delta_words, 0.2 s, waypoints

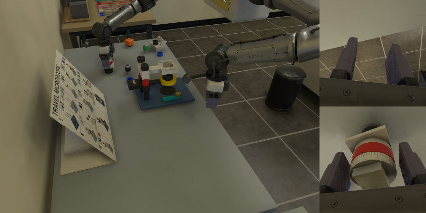R -292 630 1152, 0 100 0, -3 0 100, 71. L 187 535 683, 0 100 0, 19 0 98, 44. Base. Camera 694, 0 64 77, 100 1 0

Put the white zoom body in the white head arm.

R up 1 close 7
